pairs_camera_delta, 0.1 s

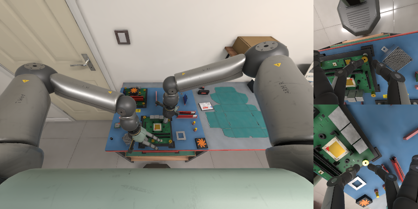R 78 90 691, 5 52 85, 51 -75 42, 18, tips 0 -23 146, 23 103 129, 0 12 147, -23 103 129. L -91 209 608, 8 60 79, -96 -17 23, 18, tips 0 24 145, 23 -102 129, 0 -12 147, -23 -102 129. Base. Head 0 54. Camera 695, 0 -58 -81

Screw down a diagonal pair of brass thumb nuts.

R: position x=+1 y=+3 z=+4 rotation rx=+0.2 ry=-0.1 rz=+0.2 grip=-7 thumb thumb_x=+0 thumb_y=+2 thumb_z=-1 index index_x=+0 index_y=-1 index_z=+1 middle middle_x=+0 middle_y=-3 middle_z=-1 ring ring_x=+0 ring_y=+0 ring_z=+0 | L: position x=+0 y=+0 z=+0 rotation rx=+0.0 ry=-0.1 rz=+0.0 grip=-9 thumb thumb_x=+0 thumb_y=-5 thumb_z=-1 index index_x=+0 index_y=+0 index_z=+0 middle middle_x=+0 middle_y=+2 middle_z=-1 ring ring_x=+0 ring_y=+0 ring_z=+0
